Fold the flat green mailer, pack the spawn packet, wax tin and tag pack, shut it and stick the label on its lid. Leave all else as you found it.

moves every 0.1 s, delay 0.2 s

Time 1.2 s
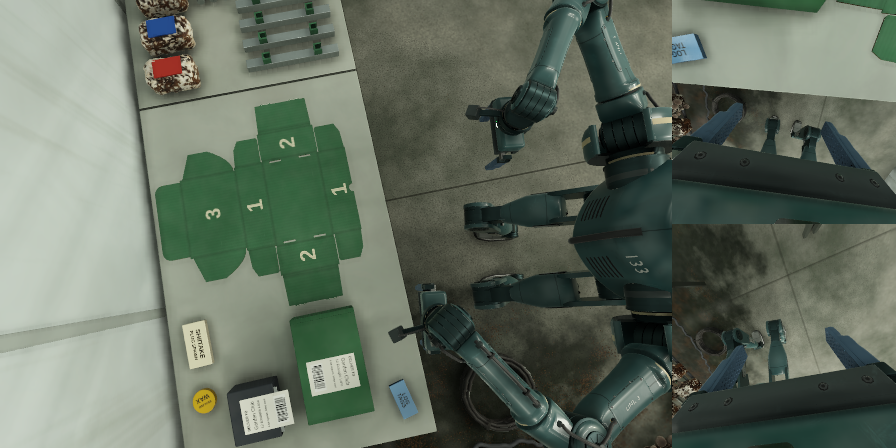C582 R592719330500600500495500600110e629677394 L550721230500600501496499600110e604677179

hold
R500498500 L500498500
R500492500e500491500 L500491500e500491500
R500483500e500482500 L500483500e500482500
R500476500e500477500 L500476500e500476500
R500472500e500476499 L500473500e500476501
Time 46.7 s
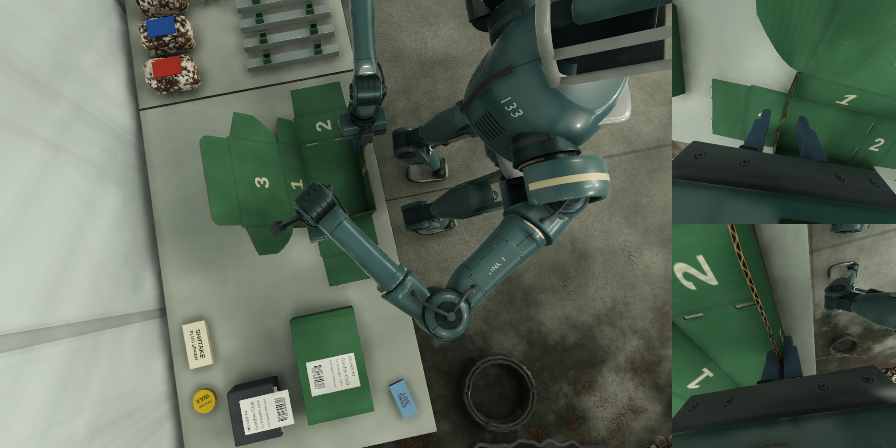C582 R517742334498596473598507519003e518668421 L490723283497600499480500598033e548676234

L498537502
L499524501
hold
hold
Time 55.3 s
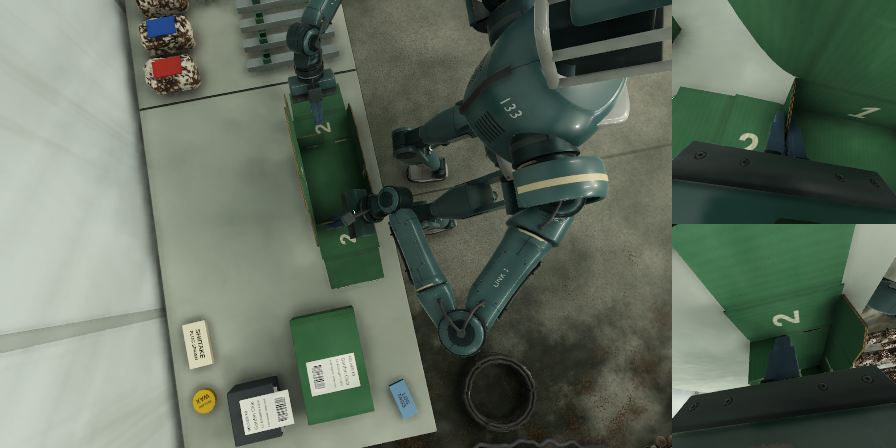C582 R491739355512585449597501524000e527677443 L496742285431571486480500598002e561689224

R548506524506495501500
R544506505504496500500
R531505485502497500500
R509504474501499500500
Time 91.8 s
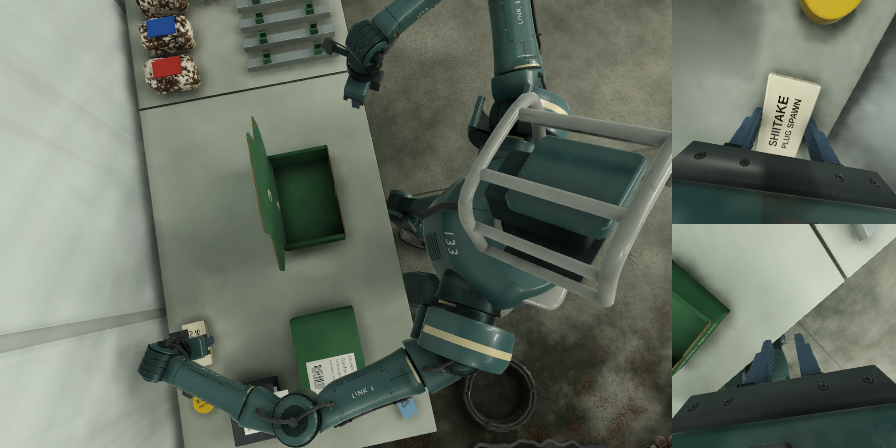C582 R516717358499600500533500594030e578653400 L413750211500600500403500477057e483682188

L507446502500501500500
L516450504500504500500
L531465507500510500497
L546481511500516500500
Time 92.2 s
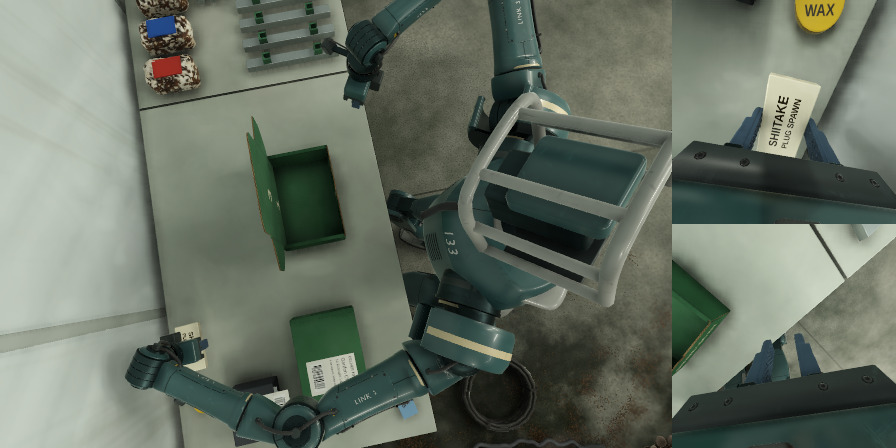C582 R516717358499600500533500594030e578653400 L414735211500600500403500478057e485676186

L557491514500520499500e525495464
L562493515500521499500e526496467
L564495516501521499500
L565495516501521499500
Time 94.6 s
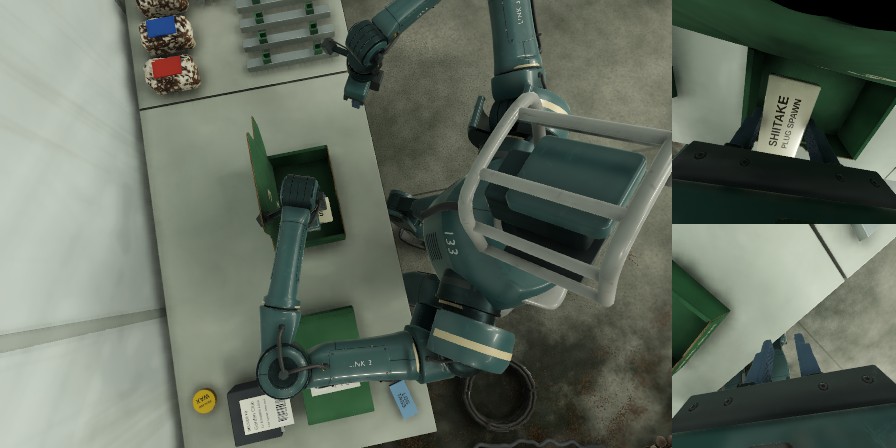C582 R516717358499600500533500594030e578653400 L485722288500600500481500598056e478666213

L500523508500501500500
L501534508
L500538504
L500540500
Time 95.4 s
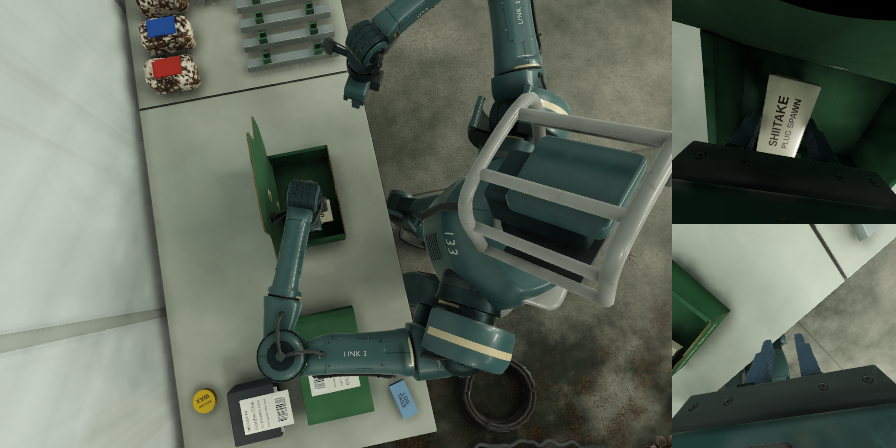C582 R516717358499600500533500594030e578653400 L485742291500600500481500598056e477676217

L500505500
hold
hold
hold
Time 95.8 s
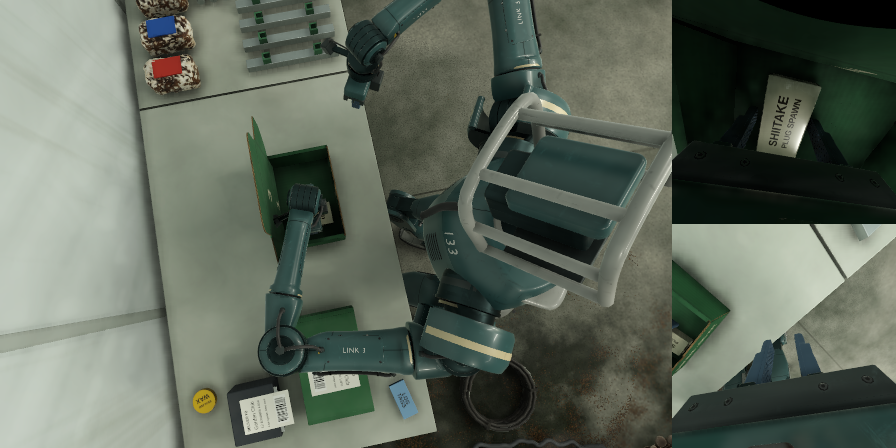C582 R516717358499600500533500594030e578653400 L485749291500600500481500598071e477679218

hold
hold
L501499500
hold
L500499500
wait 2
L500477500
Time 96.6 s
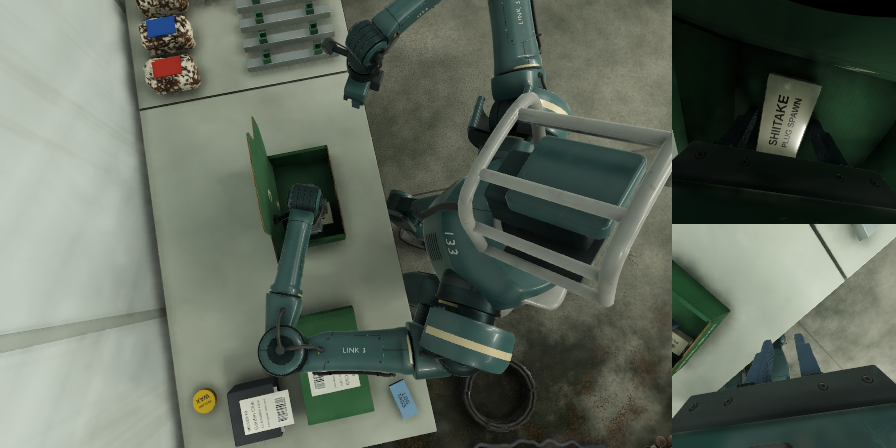C582 R516717358499600500533500594030e578653400 L485748291500600500481500598071e477679218

L500454500
L500442500
L502445497500500500509
L507458480
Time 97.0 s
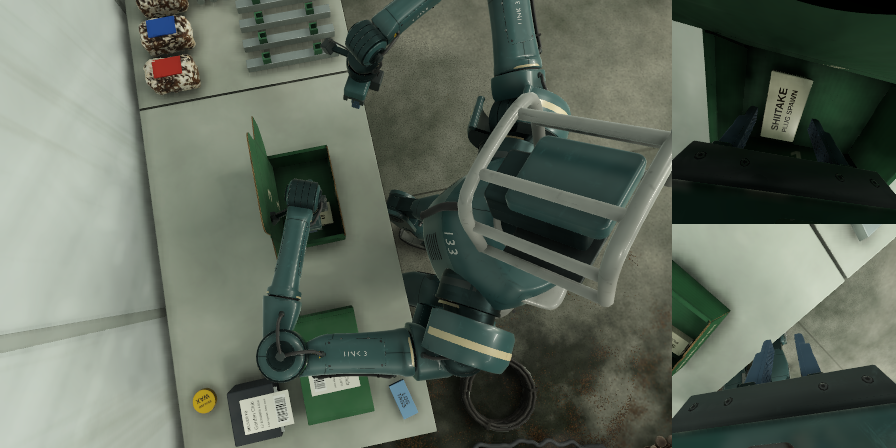C582 R516717358499600500533500594030e578653400 L485736291500600500481500598071e477675217

L514475460
L518489445e510493447
L520495440e515497441
L516499436e522502436
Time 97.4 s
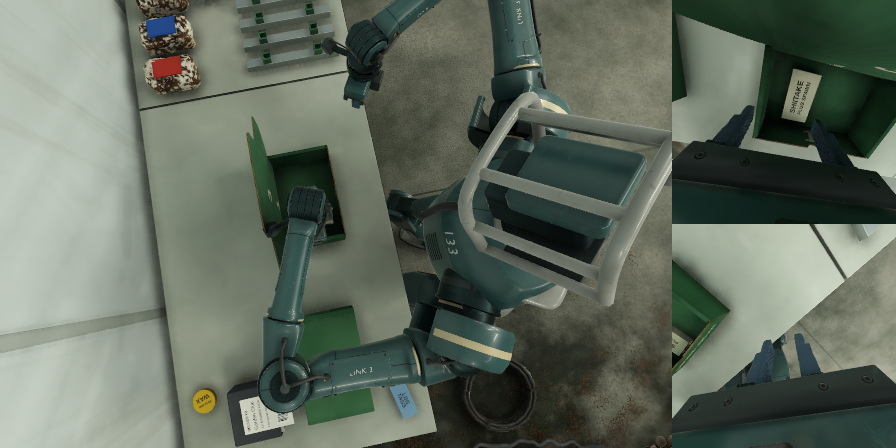C582 R516717358499600500533500594030e578653400 L488722283500600500481499598080e479666208

L507500435e529508435
L489500439e534510438
L472500444e536510446
L459501448499500499500
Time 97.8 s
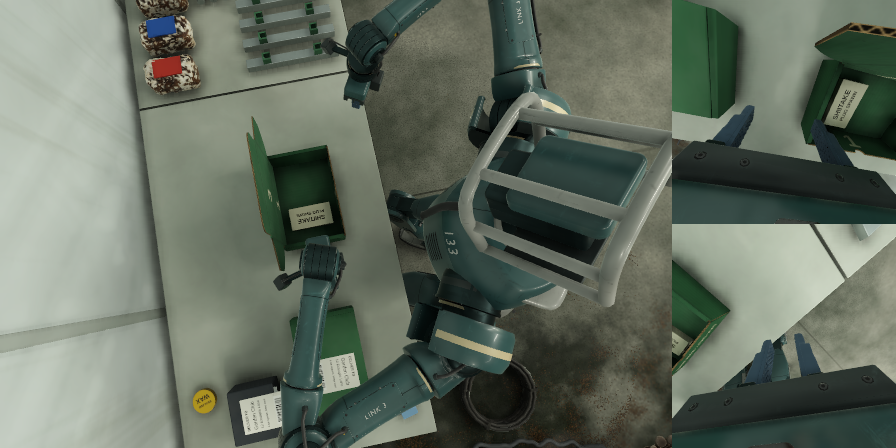C582 R516717358499600500533500594030e578653400 L493720254499600501481499598080e487667182

L454501451
L452501452
L452501452
L451501452
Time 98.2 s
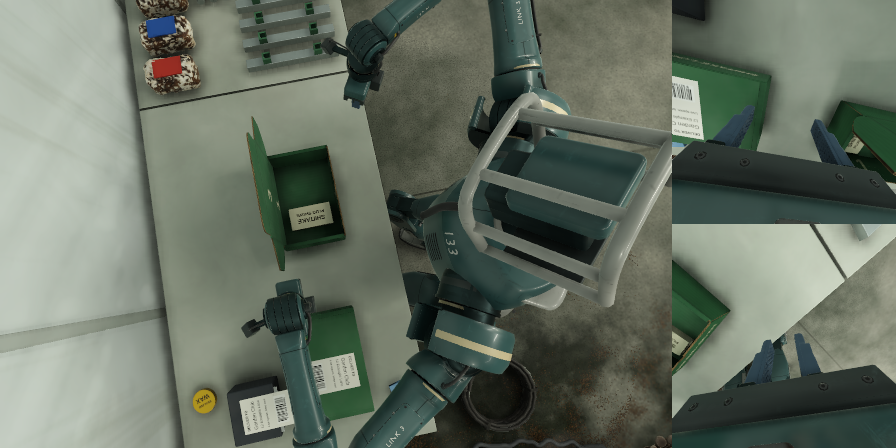C582 R516717358499600500533500594030e578653400 L477720234500600501481499598080e501671164

L451501453
L451501453
L452501453e498498502
L451502452e494497505
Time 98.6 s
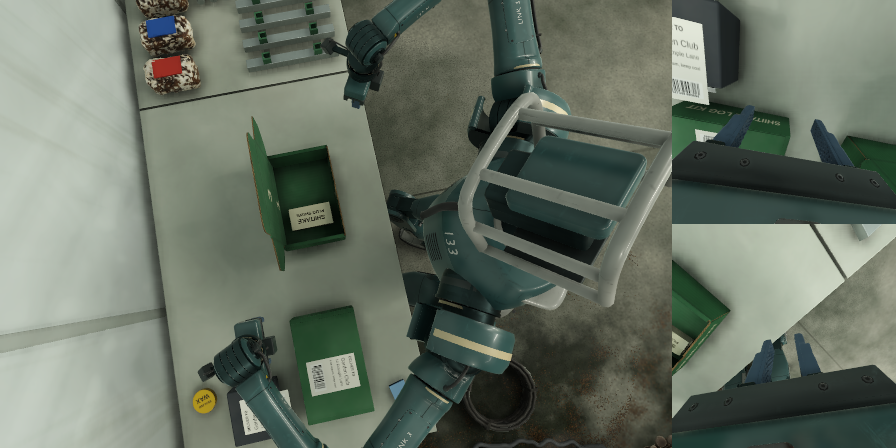C582 R516717358499600500533500594030e578653400 L457720214500600501481499598080e507674158

L451503453e491497508
L452509454
L453516455
L455526457
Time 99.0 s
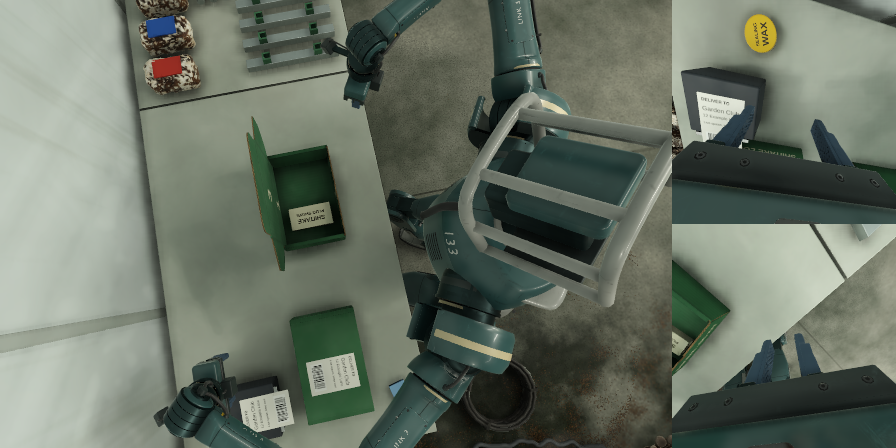C582 R516717358499600500533500594030e578653400 L437721195500600501481499598080e505673160

L460531461
L475523475
hold
L498501499
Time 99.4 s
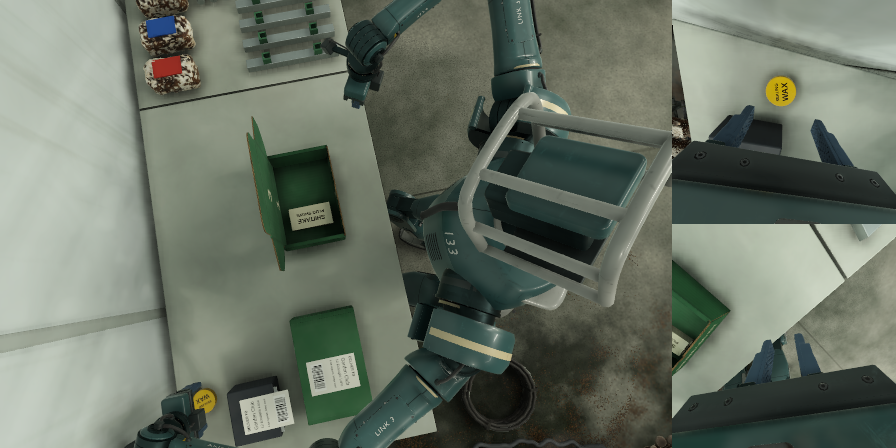C582 R516717358499600500533500594030e578653400 L422729180501600501481499598080e496675168

hold
L499503500499500500497
L498515499
L498528498500500500497
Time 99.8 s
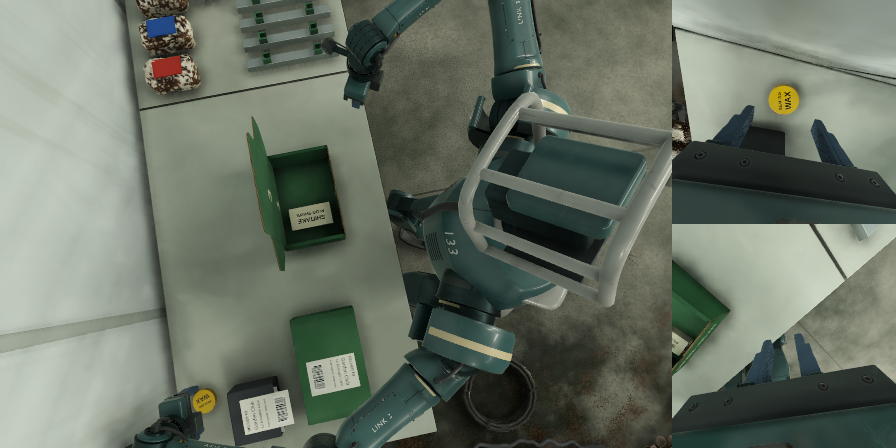C582 R516717358499600500533500594030e578653400 L419732177500600500481500598079e494676170

L498535497
L498533498
L499526499
L499518499500500501497
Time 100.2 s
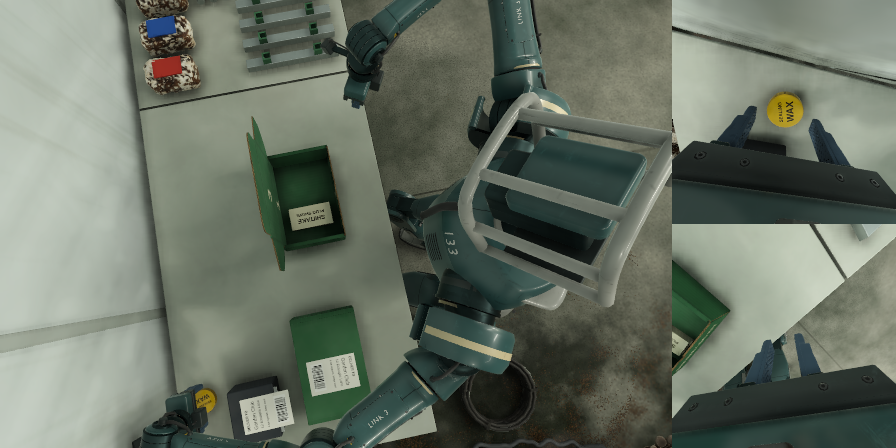C582 R516717358499600500533500594030e578653400 L419741177500600500481500598074e493679172

L499509500
L500503500500500500497
hold
L500499500500500500497
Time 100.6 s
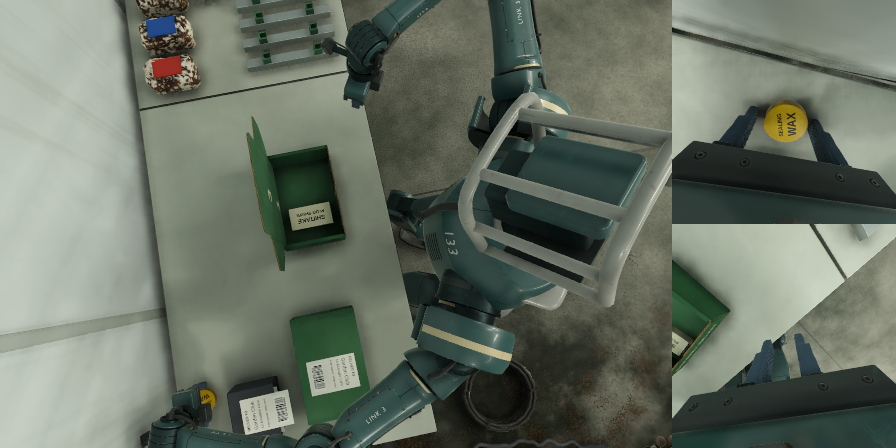C582 R516717358499600500533500594030e578653400 L418749176500600500481500598068e493682173

hold
L500500500500500500497
hold
L500500500500500500497
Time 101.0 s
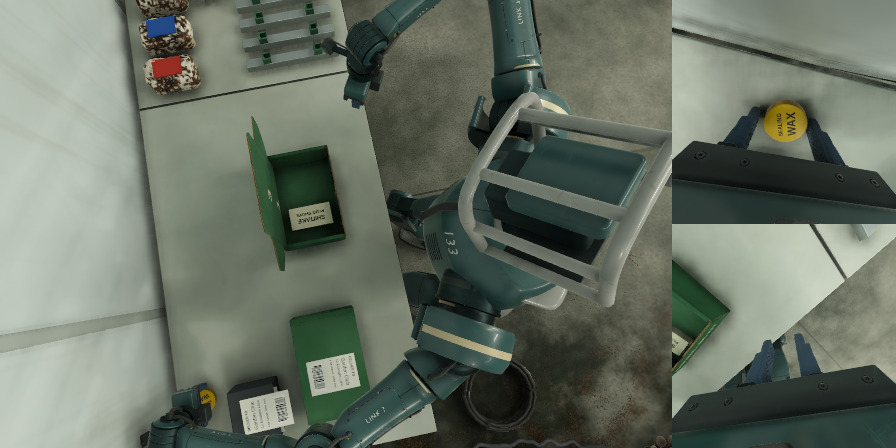C582 R516717358499600500533500594030e578653400 L418749176500600500481500598062e493682173

hold
L500500500500500500497
hold
L500500500500500500497
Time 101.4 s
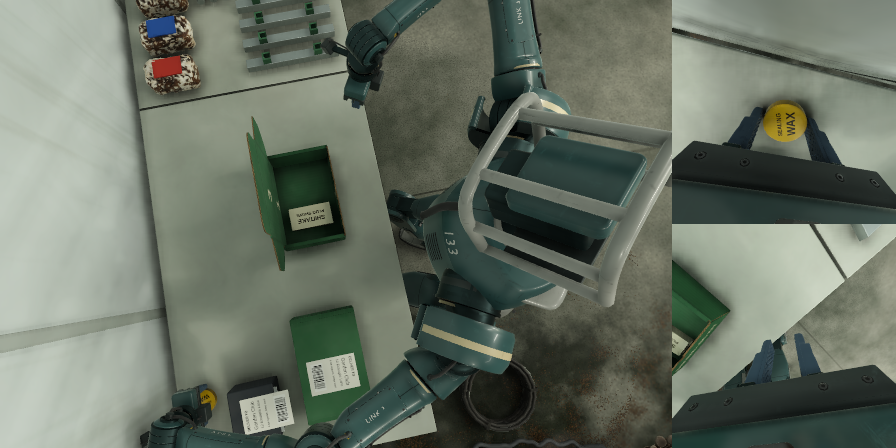C582 R516717358499600500533500594030e578653400 L418749176500600500481500598056e493682173

hold
L500496500500500500497
L500478500
L501457501
L505446505
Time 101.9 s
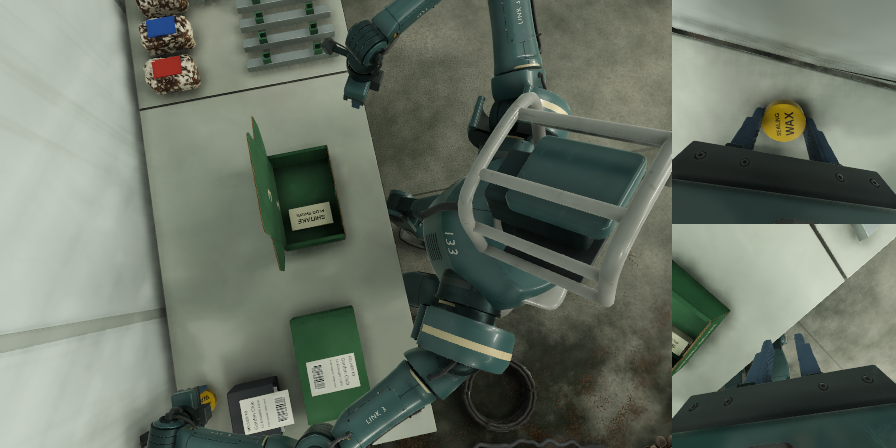C582 R516717358499600500533500594030e578653400 L418748176500600500481500598055e493682173

L511450511
L524466523
L536481534e522492477
L545491541
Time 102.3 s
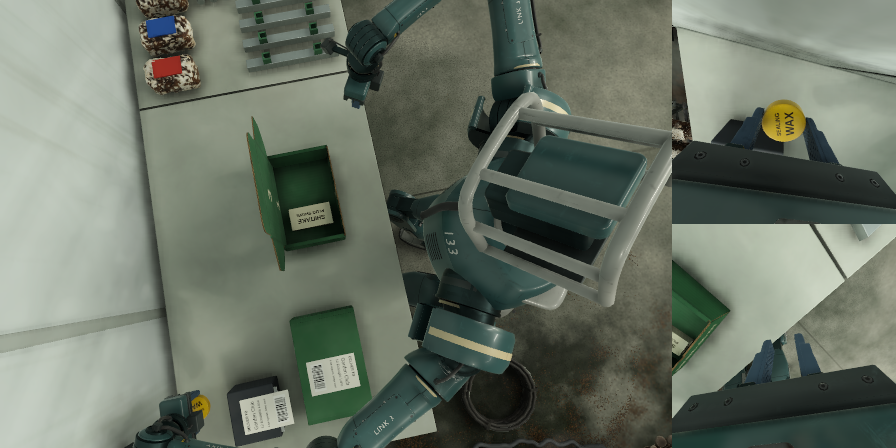C582 R516717358499600500533500594030e578653400 L421728180499600500481500598055e495675169

L547495544
L547496545
L547496546
L547495545
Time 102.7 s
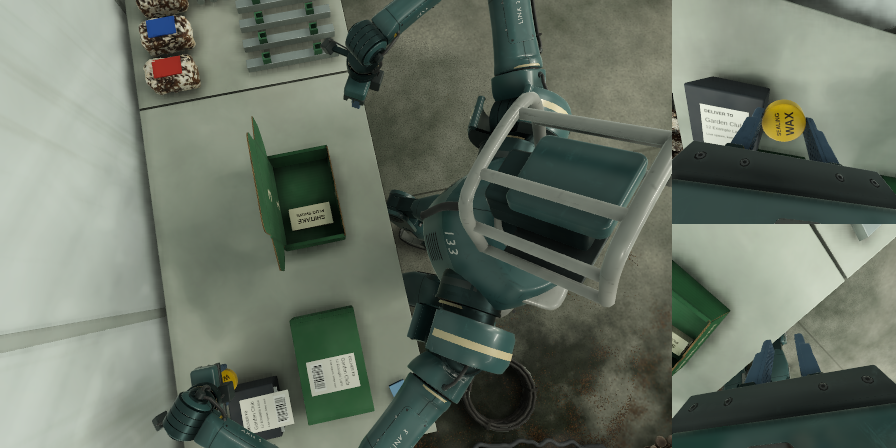C582 R516717358499600500533500594030e578653400 L440724196499600500482500598055e505674160

L548496545
L548496545
L549496545e496495503
L551497542
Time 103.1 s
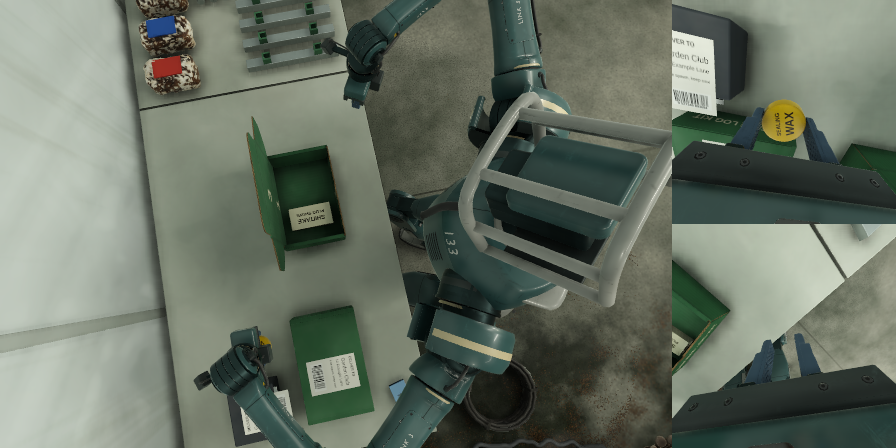C582 R516717358499600500533500594030e578653400 L459722214499600500481500598055e508674157

L553497539
L555499536
L555500536
L542501544e471488529
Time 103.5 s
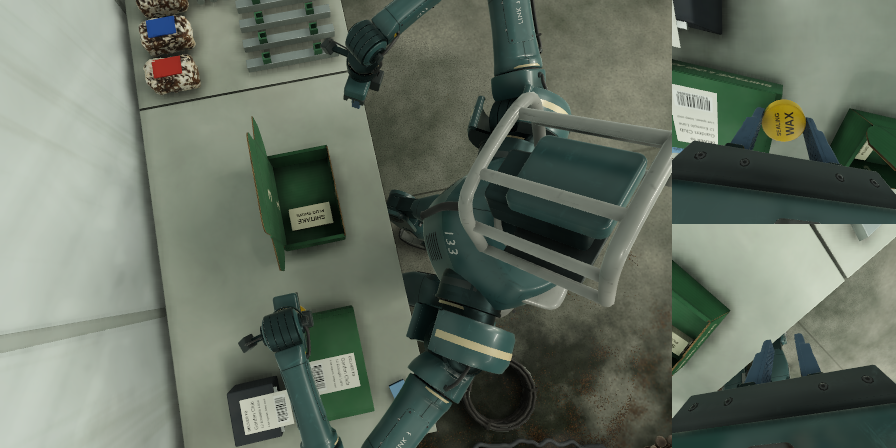C582 R516717358499600500533500594030e578653400 L480720230499600499481500598055e506672159

L524501554
L505501562
L493501564
L487501565
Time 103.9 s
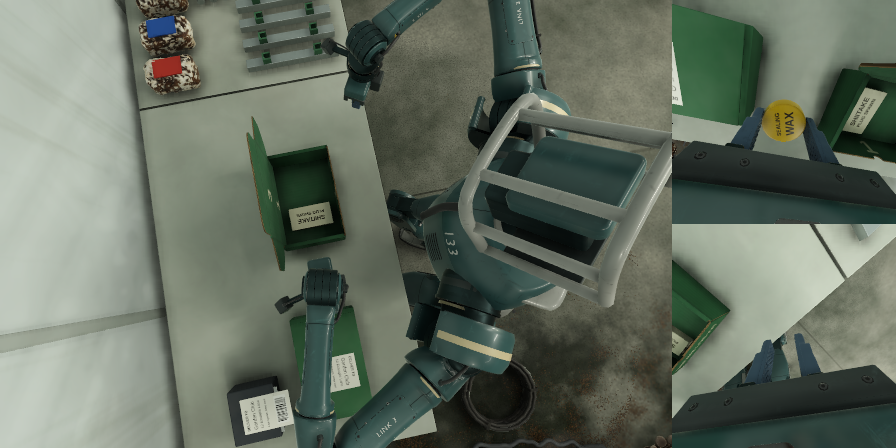C582 R516717358499600500533500594030e578653400 L495720249499600499482500598055e494668171

L485501565
L485502565e483496564
L485502564
L484501565
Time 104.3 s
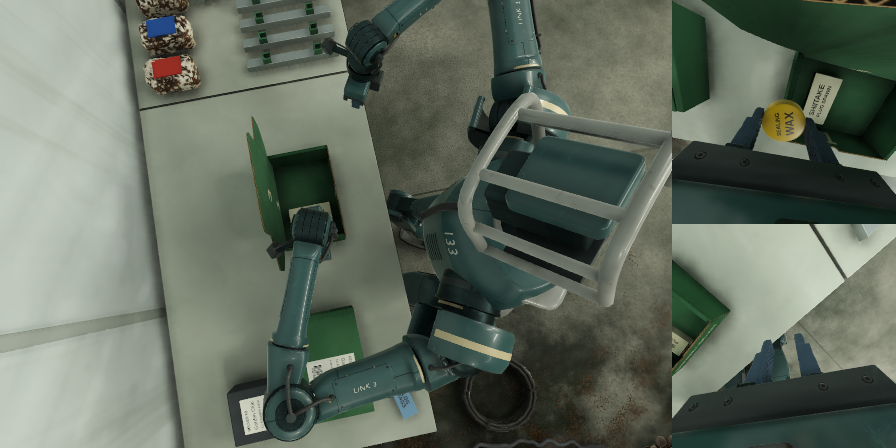C582 R516717358499600500533500594030e578653400 L490721276500600499481501598055e481666198

L484501565
L485501565
L486501562
L490501541
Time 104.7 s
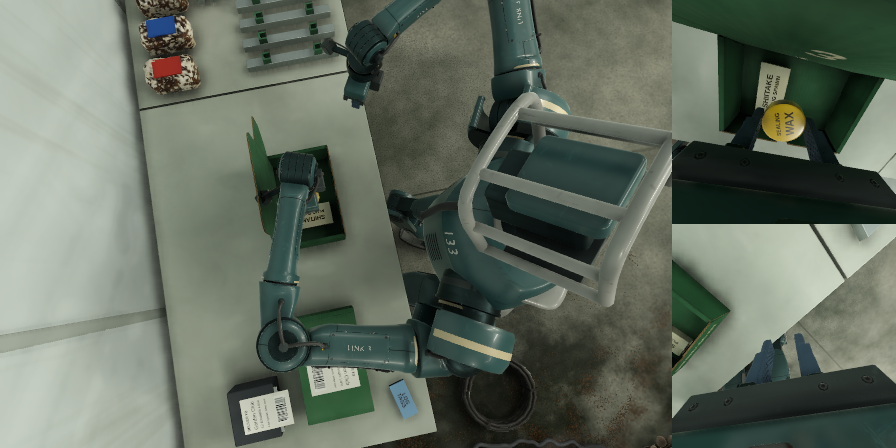C582 R516717358499600500533500594030e578653400 L484721302500600499481501598055e478665224

L495501518501500501500
hold
hold
hold
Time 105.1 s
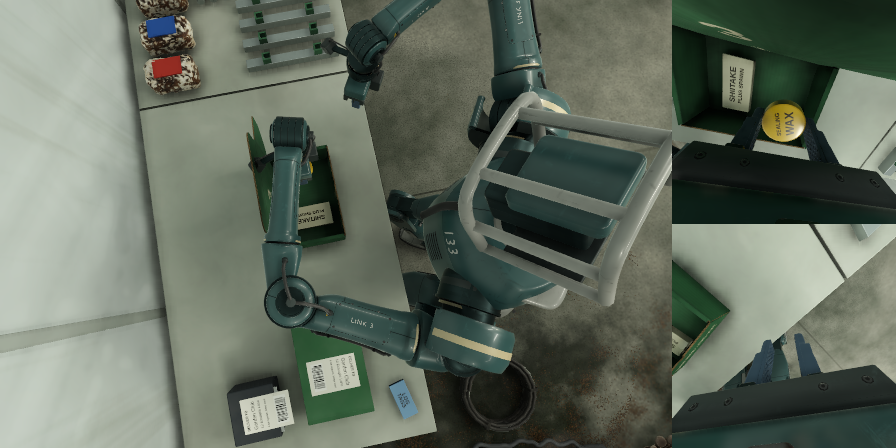C582 R516717358499600500533500594030e578653400 L481721316500600500481500598055e481666240

L500500500
L501506498
L502520496
L502533495
L501539497
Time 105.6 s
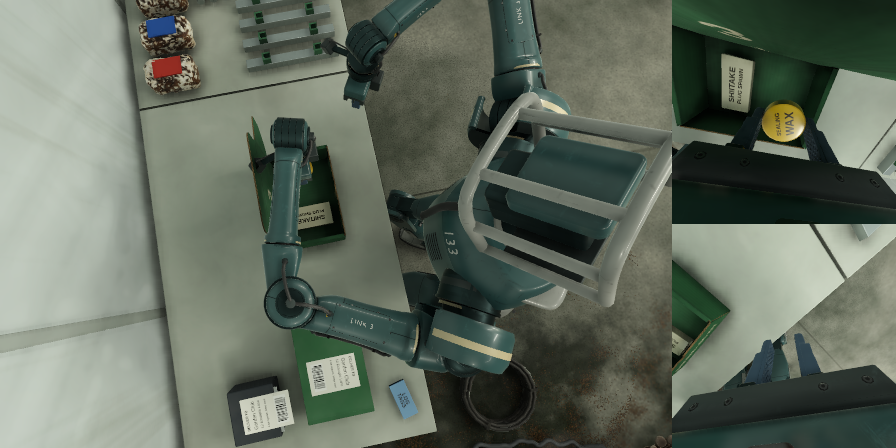C582 R516717358499600500533500594030e578653400 L481722316500600500481500598055e480667240

L500539499
L500539500
L500535500
L500526500
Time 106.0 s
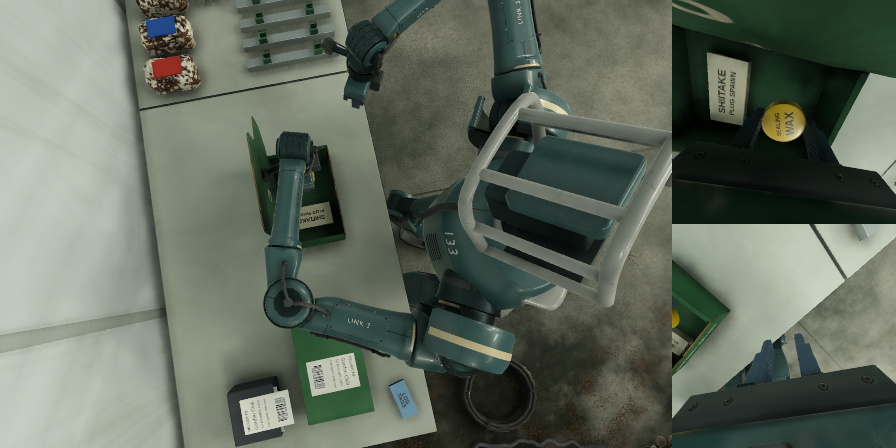C582 R516717358499600500533500594030e578653400 L481737314500600500481500598055e480674239

L500515500500500500514
L500506500
hold
hold
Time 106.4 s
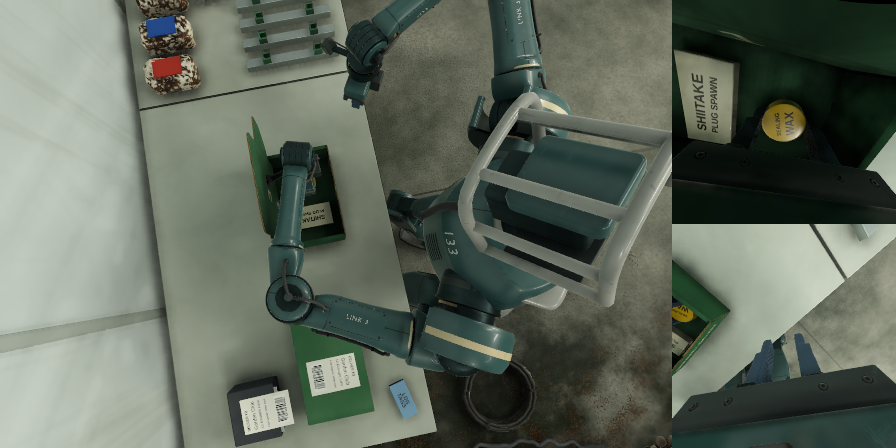C582 R516717358499600500533500594030e578653400 L481748314500600500481500598055e480680240

hold
hold
L500478500
L500456500
L500443500e500468496
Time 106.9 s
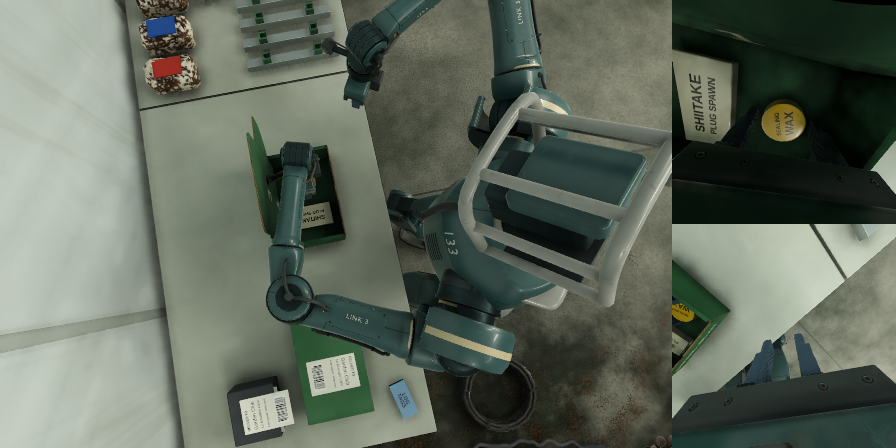C582 R516717358499600500533500594030e578653400 L481748314500600500481500598069e480680240

L501446497e501469496
L505458482500496500500
L511473464500491500500
L515486449500488500500
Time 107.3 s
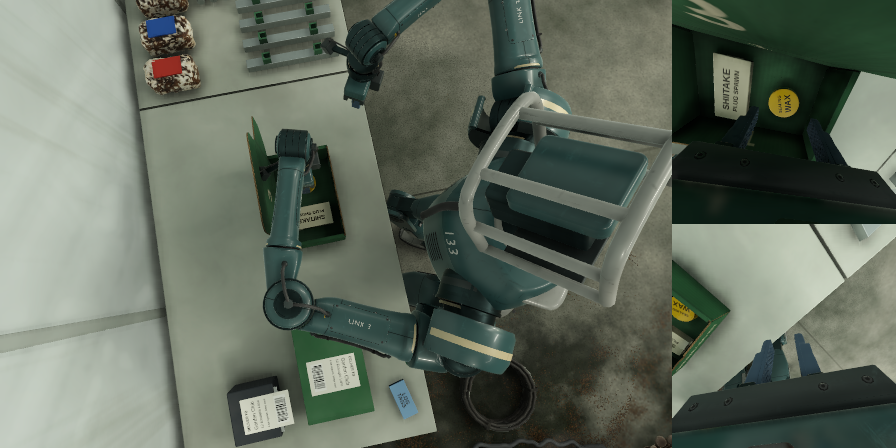C582 R516717358499600500533500594030e578653400 L481728314500600500481500598069e480669239

L516495441500486499500
L517500438500486499500
L518500437499485499500
L519499437499485499500
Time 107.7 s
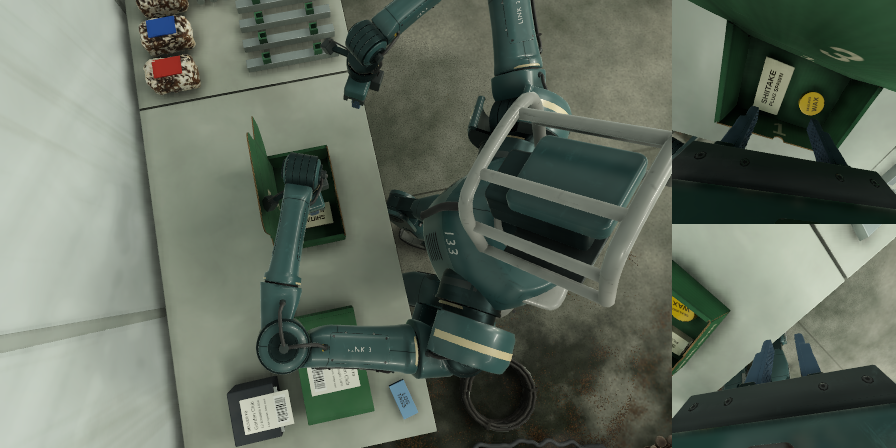C582 R516717358499600500533500594030e578653400 L487721295499600501466499594069e478665220

L518500437499485499500e517498439
L513500437500485500500
L506500437499485500500
L493500438499485499500
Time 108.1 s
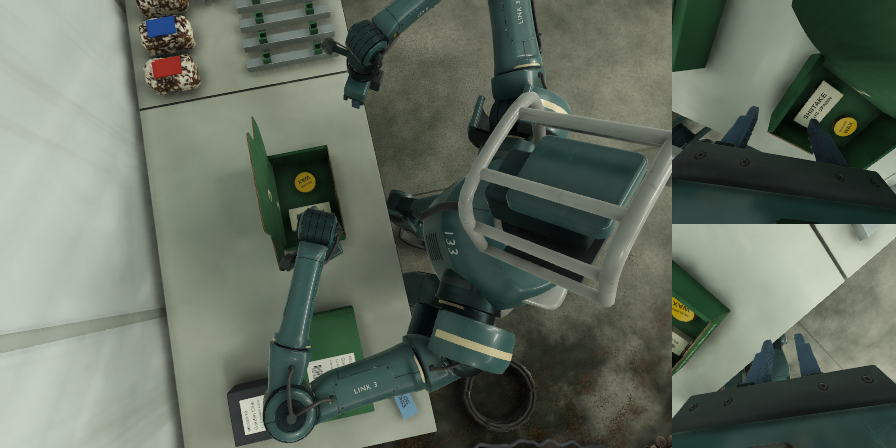C582 R516717358499600500533500594030e578653400 L494720269500600501448499585069e482664195

L480501440499485499500
L470501443500485499500
L465501446499485500500
L462501447499485500500
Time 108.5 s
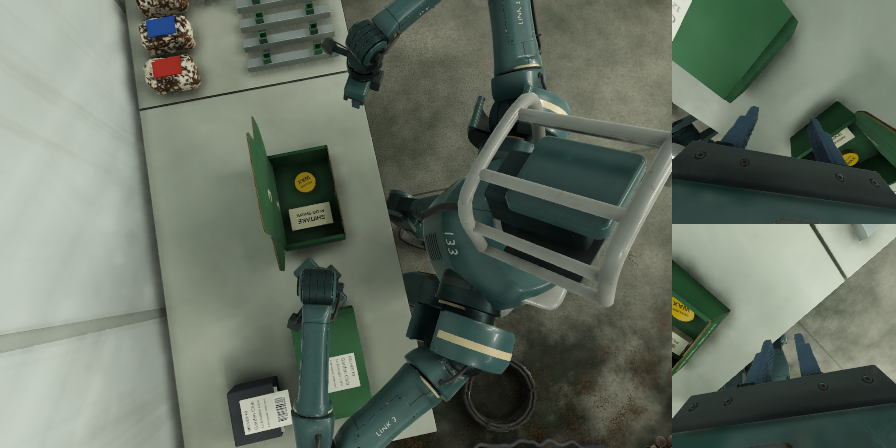C582 R516717358499600500533500594030e578653400 L492720244500600501431499572069e496669169

L462501446499485500500
L462501446499485500500
L462500446499485500500
L461500447500486500500
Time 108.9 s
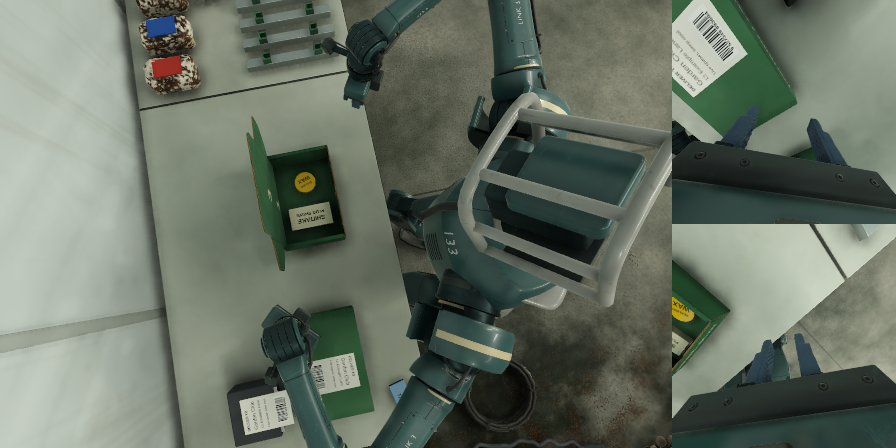C582 R516717358499600500533500594030e578653400 L477720222500600501417500555069e511674155

L462501447500486501500
L462501447499485501500
L462501447499485500500
L462501447499486500500e493496505
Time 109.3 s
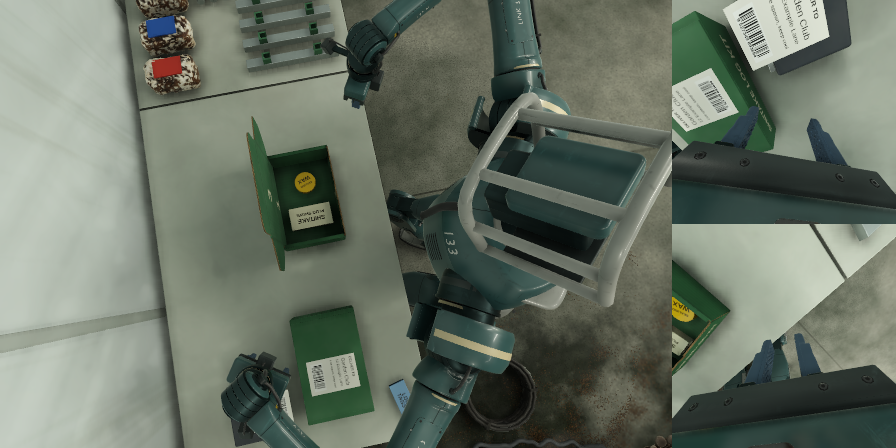C582 R516717358499600500533500594030e578653400 L461720200500600501407500537069e517676151

L464501450499487501500e491494507
L477500468499491501500
L490500488
hold
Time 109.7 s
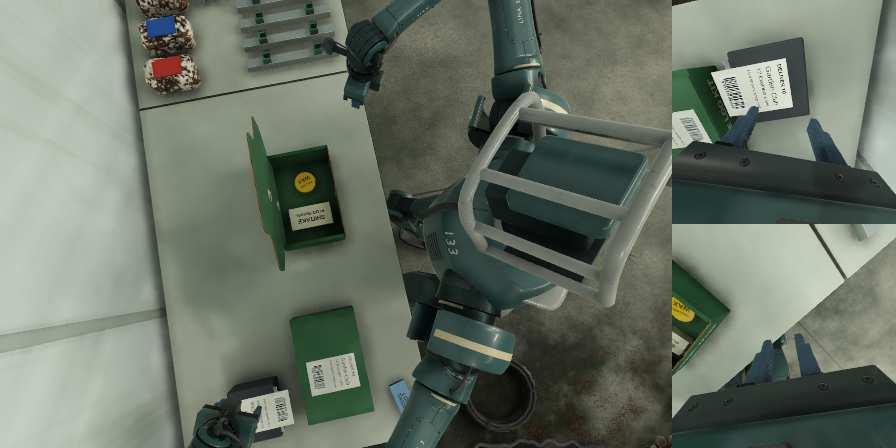C582 R516717358499600500533500594030e578653400 L446720179501600501402500517069e516675152

hold
hold
L500500500
B500499501
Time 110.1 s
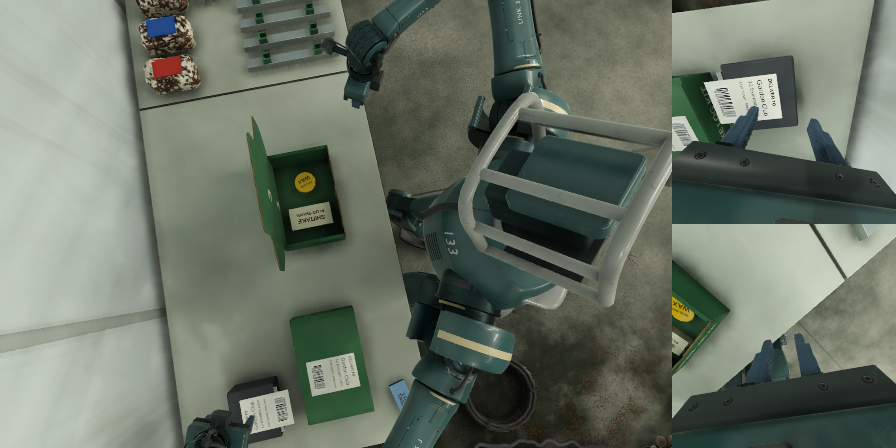C582 R516717358499600500533500594030e578653400 L443720176500600500401500514069e515674153

B498496505
B496491511
B494485518
B492480524
B490476529
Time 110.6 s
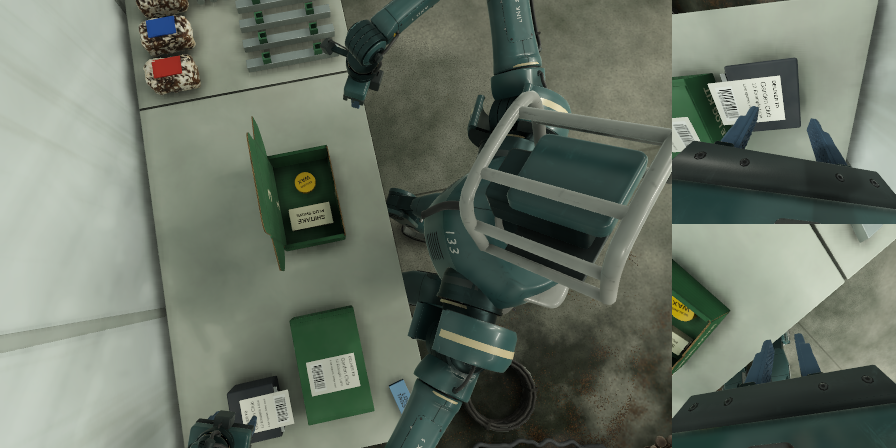C582 R516717358499600500531500595030e577653401 L446721175500600500401500513069e518674153

B489472533
B488469538
B487466541
B486463544
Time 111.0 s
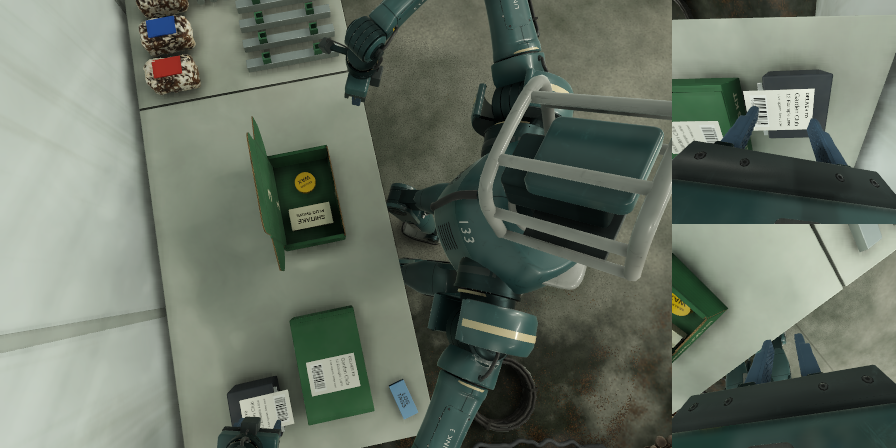C582 R515717360499600500524500597030e573653408 L461720172500600500400500505069e534674156

B485461546
B485461547
B485461547
B485461547
